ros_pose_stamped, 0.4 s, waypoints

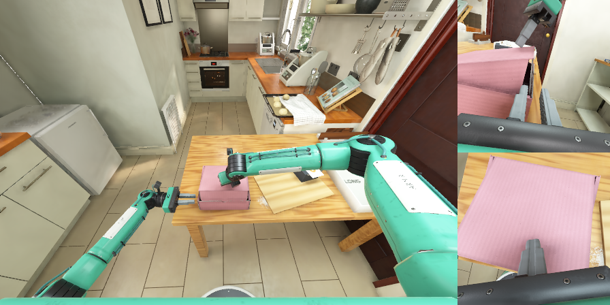R 577 -1 166, 37 15 -92, 39 -92 1, 0. L 522 170 108, 2 -100 -1, -100 -2 4, 20. Base. Head 0 42. Camera 139 1 749, 74 0 -67, 0 -100 0
right_pose: {position: {x: 0.5772, y: -0.0009, z: 0.1661}, orientation: {x: -0.959, y: -0.198, z: -0.198, w: 0.036}}
right_gripper: {position: 0.0000}
left_pose: {position: {x: 0.5222, y: 0.1696, z: 0.1080}, orientation: {x: 0.517, y: -0.485, z: 0.495, w: 0.503}}
left_gripper: {position: 0.0197}
base: {forward: 0.0000, left: 0.0000, turn_left: 0.000}
head: {pan: -0.001, tilt: 0.733}

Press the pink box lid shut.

right_pose: {position: {x: 0.5687, y: -0.0009, z: 0.1248}, orientation: {x: -0.959, y: -0.202, z: -0.197, w: 0.037}}
right_gripper: {position: 0.0003}
left_pose: {position: {x: 0.5219, y: 0.2011, z: 0.1148}, orientation: {x: 0.517, y: -0.485, z: 0.495, w: 0.503}}
